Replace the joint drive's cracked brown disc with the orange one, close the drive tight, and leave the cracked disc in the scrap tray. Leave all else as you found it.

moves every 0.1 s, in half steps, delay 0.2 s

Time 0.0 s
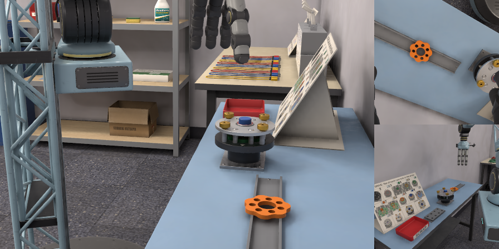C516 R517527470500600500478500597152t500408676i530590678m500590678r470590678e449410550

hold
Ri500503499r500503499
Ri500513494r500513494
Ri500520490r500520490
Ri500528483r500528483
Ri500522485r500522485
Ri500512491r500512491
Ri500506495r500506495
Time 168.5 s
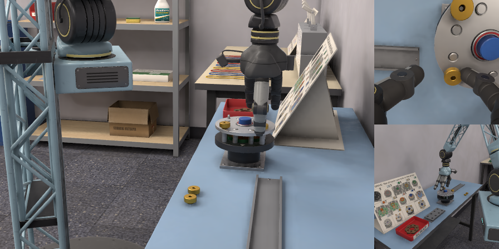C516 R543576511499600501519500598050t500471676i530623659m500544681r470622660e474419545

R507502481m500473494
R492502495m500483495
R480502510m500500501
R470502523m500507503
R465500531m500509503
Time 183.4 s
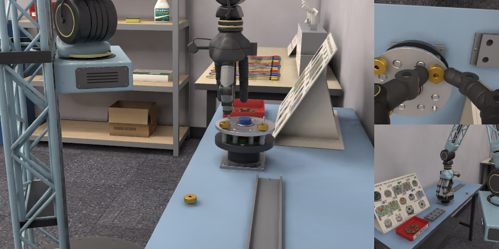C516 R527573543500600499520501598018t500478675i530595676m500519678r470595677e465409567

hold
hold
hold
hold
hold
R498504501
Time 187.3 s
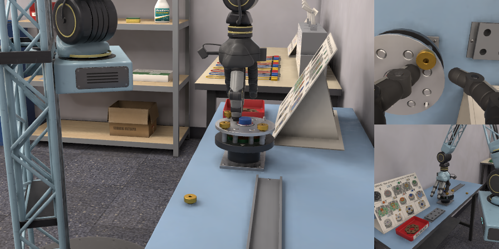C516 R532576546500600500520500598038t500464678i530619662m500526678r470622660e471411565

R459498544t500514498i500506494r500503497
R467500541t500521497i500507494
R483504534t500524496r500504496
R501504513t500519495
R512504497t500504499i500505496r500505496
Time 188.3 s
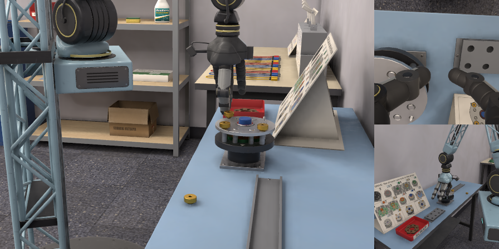C516 R527576553500600500520500598020t500482673i530624657m500526678r470625657e468409569

R519504463t500475508
R496502482t500476506
R485500502t500487502
R476496522t500501499
R468496531t500507499
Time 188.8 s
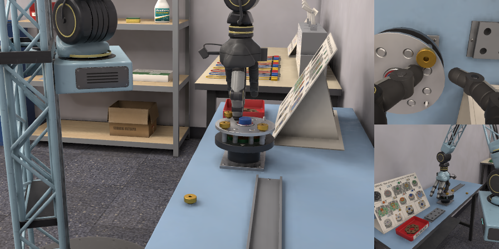C516 R533576545500600500520500598036t500467677i530624657m500526678r470625657e471411565

R464496536t500509498
R458498542t500515498
R468500543t500520496
R483504534t500524495
R494504518t500518495
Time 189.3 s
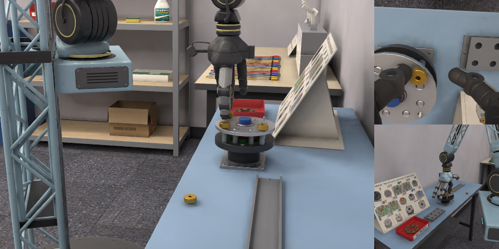C516 R525575551500600500520500598047t500456678i530624657m500526678r470625657e466408570

R495502503t500504499
Rt500496502
Rt500493502
hold
R504500500
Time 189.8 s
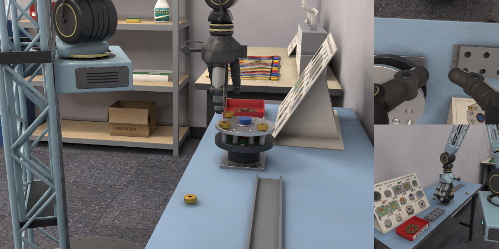C516 R523576556500600500520500598026t500477674i530624657m500526678r470625657e465407572

R512502497
R522502489
R531502474
R537500465
R548498456t500494502
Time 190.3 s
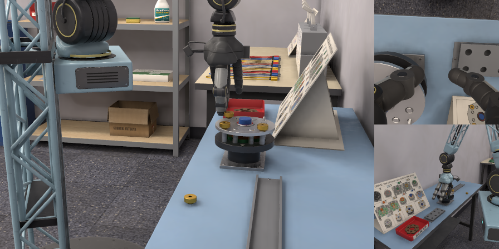C516 R525576555500600500520500598031t500472675i530624657m500526678r470625657e467408570

R547500455t500486505
R532504460t500479507
R509508473t500475508
R491506494t500482505
R480498513t500497501
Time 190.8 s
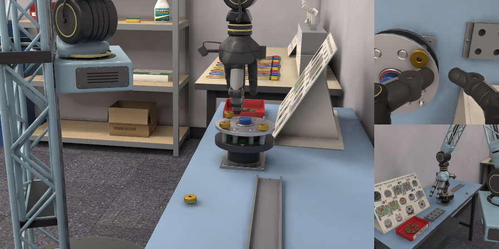C516 R533575547500600500520500598023t500480673i530624657m500526678r470625657e471410566

R469496526t500503499
R464496534t500506498
R457498540t500510498
R462498545t500517497
R473502540t500522496
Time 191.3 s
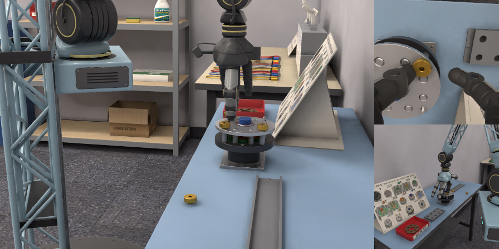C516 R529576548501600500520500598045t500458678i530624657m500526678r470625657e468409568

R494506525t500521496
R506506506t500510498
R519502489t500499500
R531500474t500495501
R538500465t500494501
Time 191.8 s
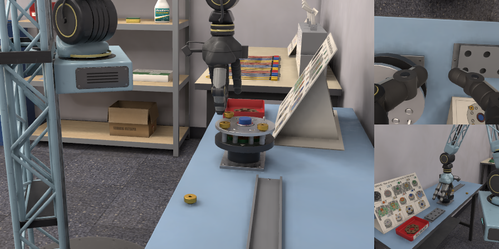C516 R524576555500600500520500598026t500477674i530624657m500526678r470625657e466408571

R543500460t500491503
R542502458t500484505
R530504461t500479507
R509506473t500475508
R491504494t500483504
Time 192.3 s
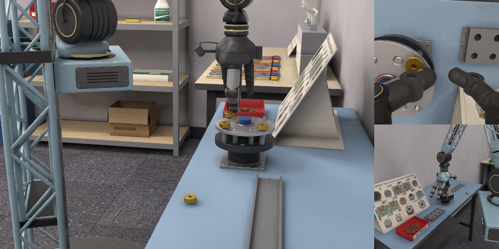C516 R532576549500600500520500598016t500487670i530624657m500526678r470625657e470410567

R480498513t500499500
R469496526t500504499
R464496534t500507499
R458498542t500510498
R460502546t500516497
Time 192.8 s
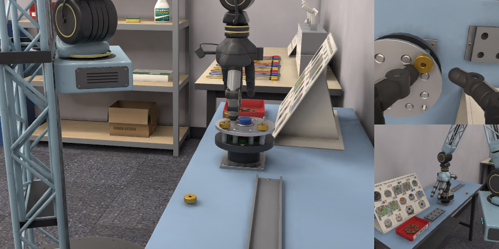C516 R531576547501600500520500598040t500463678i530624657m500526678r470625657e469410567

R473506544t500522496
R496506528t500521496
R514506508t500510498
R525502492t500499500
R530502484t500494501
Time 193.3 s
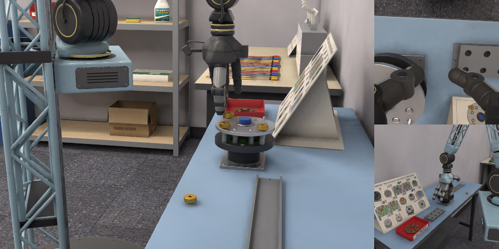C516 R523576556501600499520501598028t500474675i530624657m500526678r470625657e466407572

R531500481
R535500476t500493502
R535502465t500491503
R528502450t500488504
R507502454t500484505
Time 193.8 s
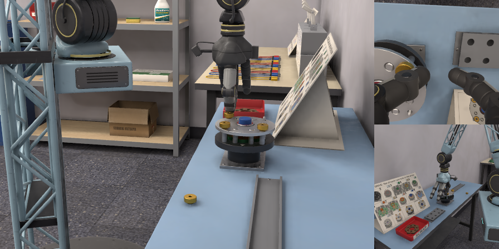C516 R530576553500600500520500598023t500480673i530624657m500526678r470625657e470409569

R483502473t500485504
R470500497t500496501
R467498511t500500499
R467498518t500504499
R465500526t500505499
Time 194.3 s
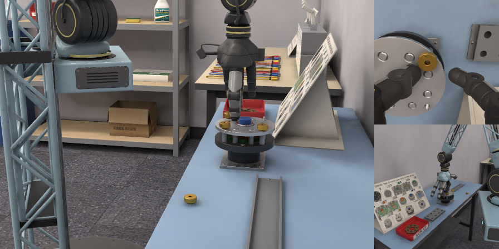C516 R531576546500600500520500598036t500467677i530624657m500526678r470625657e470410565

R467500539t500508498
R477500554t500511498
R490500548t500512497
R497500530t500511498
Rt500502500
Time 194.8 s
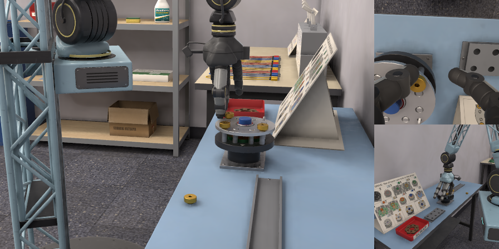C516 R523576552500600500520500598036t500466677i530624657m500526678r470625657e466408570

Rt500498501
hold
R502500499
R511502495t500498500
R524502493
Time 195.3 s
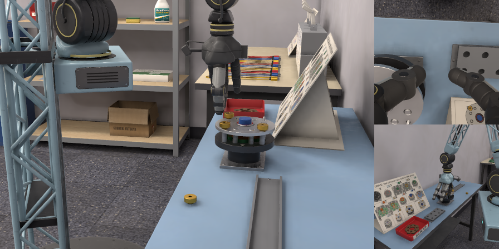C516 R523576556500600500520500598030t500473676i530624657m500526678r470625657e465407572

R530502488
R532500483
R535500476
R538500470t500493502
R532502457t500489503
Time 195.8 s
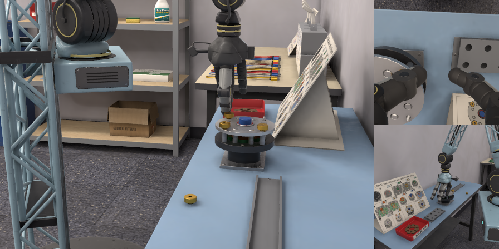C516 R527576555500600500520500598026t500477674i530624657m500526678r470625657e469409570

R522502447t500486504
R502502450t500482505
R481502469500502500500t500488503
R467498488500522500500t500499501
R461500493500544500500t500503500
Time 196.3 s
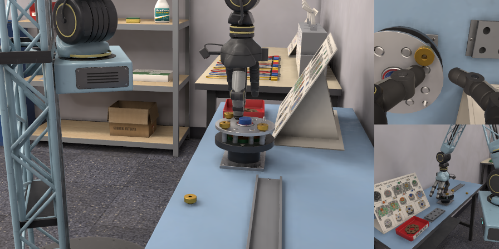C516 R534577545500600500520500598033t500470676i530624657m500526678r470625657e472411564

R470502497500566500500t500505499
R487502498500570500500
R497502499500550500500
R500502500t500502499
hold
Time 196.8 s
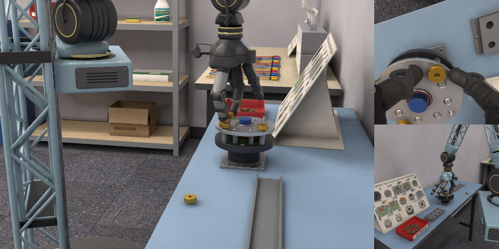C516 R527577543500600500556500583033t500470676i530624657m500526678r470625657e469410567

hold
hold
Rt500503500m500496500
Rt500506500m500495500
Rt500509501m500495500
Rt500504500m500495500
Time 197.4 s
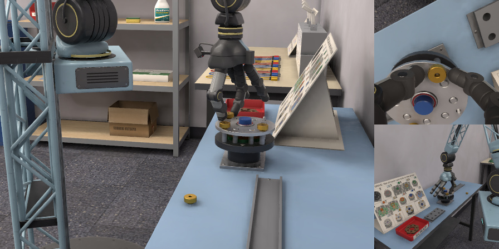C516 R527577543500600500564500577028t500473675i530624657m500524678r470625657e470410568

Rt500504500m500499500
Rt500503499m500494498r500499501
Rt500510496i500495504m500484493r500494505
Rt500516494i500493506m500474489r500493506
Rt500515494i500492506m500476490r500492506
R501502502500502500500t500516493i500492506m500475489r500492506
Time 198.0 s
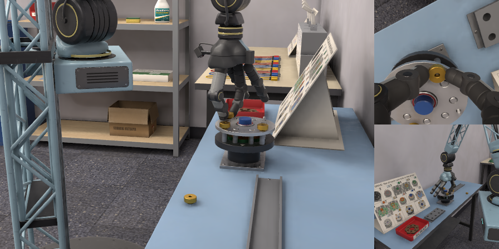C516 R527577543500600500564500577019t500479675i530622659m500520678r470622659e470410568

R501502502500504500500t500516493i500492506m500474488r500492506
R501500502500506500500i500492505m500474489r500492505
R500500500502512499500i500492505r500492505
R500500500502522499500i500492505r500492505
R500500500500528500500i500492505r500492505
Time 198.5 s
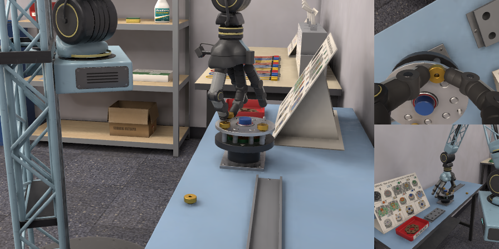C516 R527577543500600500566500575017t500479675i530609668m500519677r470609668e470410569

R500500500500498500500i500492505r500492505
Ri500493504r500492504
hold
hold
Rr500498501
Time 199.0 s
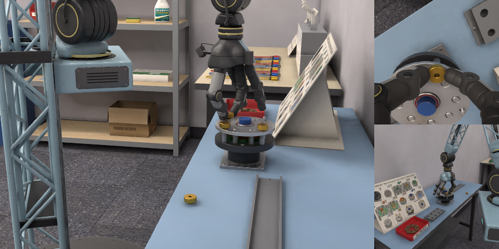C516 R527577543500600500569500572017t500479675i530598675m500519677r470598675e470410569

R500500500500502500500
R500500500500510500500
R500500500500522500500
R498500501500532500500
R498500501500534500500
R500500500500534500500
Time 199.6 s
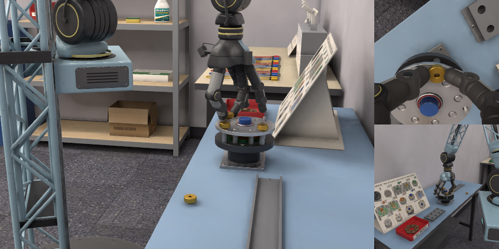C516 R527577543500600500576500565017t500479675i530597676m500519677r470595676e471410569

R500500500500534500500
R500500500500536500500
R500500500500536500500
R500500500500526500500
hold
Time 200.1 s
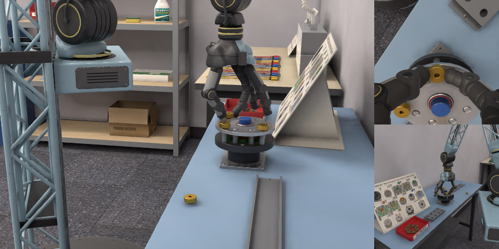C516 R527577543500600500592500540017t500479675i530597676m500520678r470595676e472410571

R498500501500504500500
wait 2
Rt500511496m500483493
Rt500503499m500496499
R500498500t500499500m500501500
hold
Rt500499500
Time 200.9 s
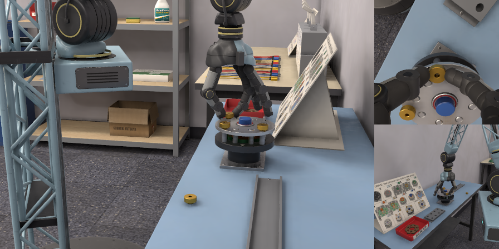C516 R527577543500600500595500532019t500479675i530597676m500521678r470595676e472409572

R500496500t500499500m500500499
R499476498t500496500m500503500
R497454490t500493500i500511494m500506500r500512494
R486456462500498500500t500494500i500516490r500518490
R475476428500496500500i500516490m500503500r500518489
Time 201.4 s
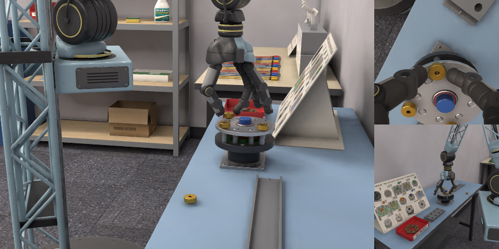C516 R527574543500600500595500532025t500475675i530597676m500524678r470595676e471409573

R465494393500494500500i500515490r500515490
R458498373500494500500i500513490r500513490
R451500366500492500500
R452500363498490501500i500505495r500505496
R453500362498488501500r500504496
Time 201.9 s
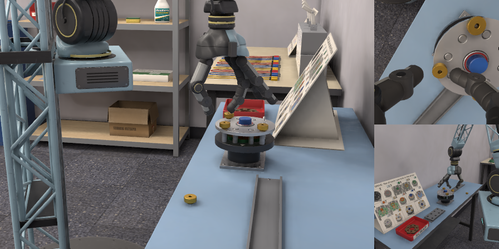C516 R519569521501600501593499536034t500470675i530621660m500528678r470621660e465408568

R453500365498488501500r500503497
R453502365498490501500t500500501i500501499
R454506371498492501500
R462518392498494501500i500501500
R471534417498496501500
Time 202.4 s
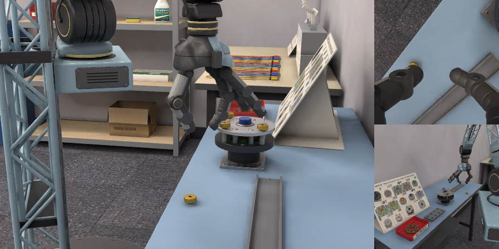C516 R507569487500600501589499545034t500470676i530624657m500528678r470624657e464413552

R484556451
R494574478497498499500
R500590496
R500592500
R501562502
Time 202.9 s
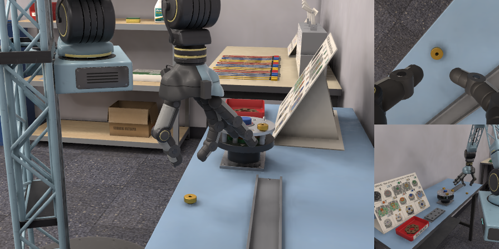C516 R502582472500600501588500547034t500470676i530625657m500528678r470625657e466421536

R501526502
hold
R499498503
hold
R501510502
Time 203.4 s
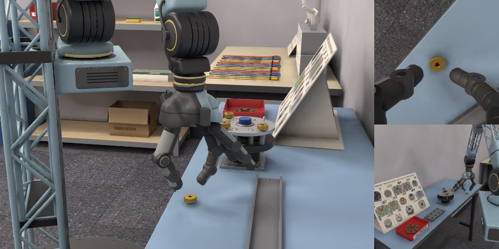C516 R502592472500600500588500548034t500470676i530625657m500528678r470625657e470427529

R501532502
R500544500
R500540500
R500526500
hold
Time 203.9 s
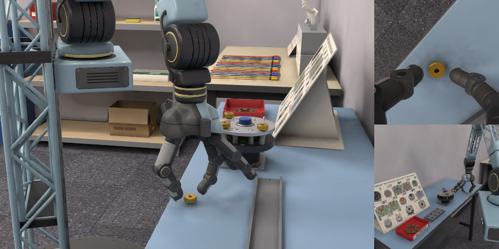C516 R502598472500600500588500547034t500470676i530625657m500528678r470625657e472430526

hold
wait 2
Rt500504500m500497500
Rt500508500m500493500
Rm500490500
Rm500495500
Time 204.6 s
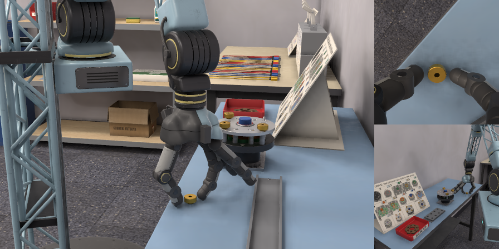C516 R502600472500600500588500548032t500471676i530625657m500526678r470625657e473432524

Rt500506500m500495500
Rt500503499m500496499r500499501
Rt500506497i500497503m500490496r500495505
Rt500509496i500492507m500485494r500493506
Ri500491508r500493506
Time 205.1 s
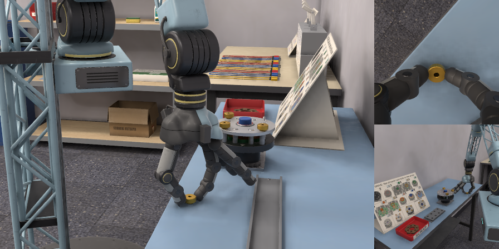C516 R502600472500600500588500548020t500477676i530625657m500520679r470624657e473432524

Rt500510497i500491507m500486495r500492506
R499484503i500491507r500492506
R499456503500496500500i500492505r500492506
R502426503500492500500i500493505r500492505
R505406509500486500500r500493505
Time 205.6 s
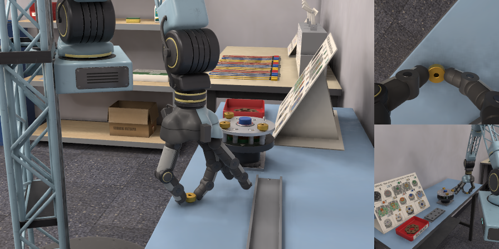C516 R502599472500600500588500548018t500478676i530612667m500519678r470613667e473431524

R512404516500482500500i500495503r500495503
R517412525500480500500i500500499r500496502
R524424532501480502500i500501499r500499500
R529436541501480502500i500498501r500498501
R535448549502480499500i500494503r500496502
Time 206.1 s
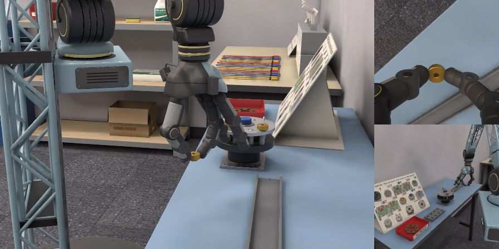C516 R505577476500600499580500559018t500478676i530605672m500519678r470603673e465420537

R537462557502478499500
R545476566501476502500
R554486577501472502500i500496502r500497501
R565494591500468500500i500495502
R570498603502464499500r500497501
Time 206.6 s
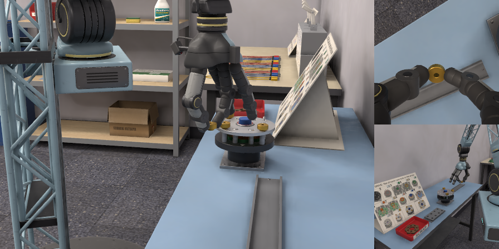C516 R514567490500600500567500574018t500478676i530600674m500519678r470600674e462413549

R578500612502460499500i500497501r500497501
R580500615500460500500
R579500614500464500500
R579500614502466499500
R573504605502472499500
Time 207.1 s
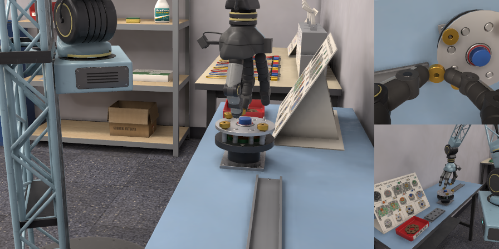C516 R532567516500600499540501592018t500478676i530595676m500519678r470595676e467411558

R564514594502478499500
R547528570502484499500
R525540537
R506536510502496499500
R500520500
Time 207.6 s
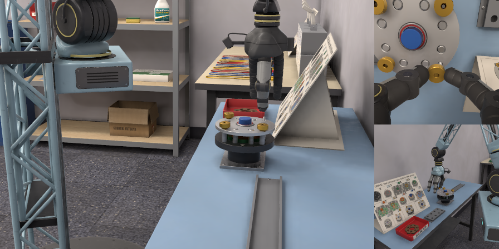C516 R548570538500600500521500598018t500478676i530595676m500519678r470595676e475413563

hold
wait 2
R500500500
hold
R500504500
R500508500
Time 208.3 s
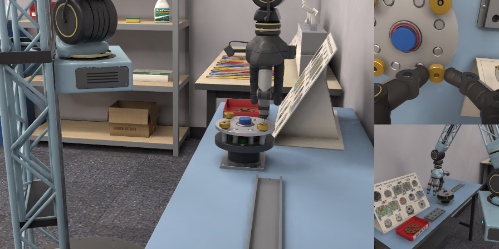C516 R548574539500600501520499598018t500478676i530595676m500519678r470595676e479415561

R500512500
R500512500
R500510500
R500500500
hold
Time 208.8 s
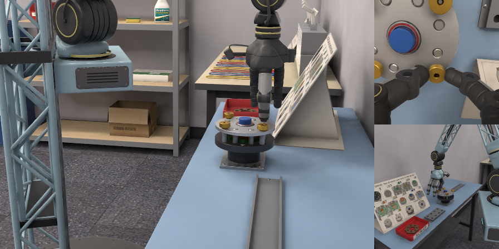C516 R549576539500600501520499598018t500478676i530595676m500519678r470595676e480416561

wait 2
R500500500
hold
Rt500508497m500487495
Rt500504499m500494498
R500498500t500499500m500500501
Rm500501500
Rt500499500
Rt500499500m500500499
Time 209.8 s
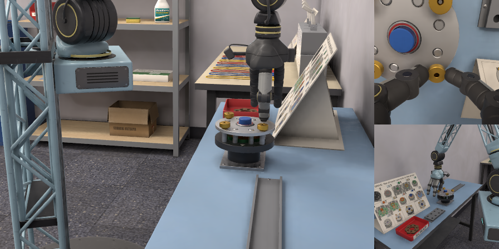C516 R549576539500600501520499598020t500477676i530595676m500521679r470595676e480416561

Rt500498500m500502500
R485500507t500494500i500505497m500505500r500505497
R469502519t500495500i500516491m500505500r500516491
R469502545i500517491r500517491
R485500572t500499500i500521487r500521487
R505500565i500515489r500515489
R514500531i500511492r500510492
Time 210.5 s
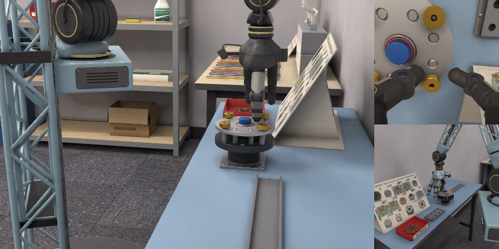C516 R544576543500600501520499598031t500472676i530607669m500526678r470608669e478414563

R523502491r500506495
R532502471i500503497
R541500463
R553500456t500493502
R545504454t500485505i500501499
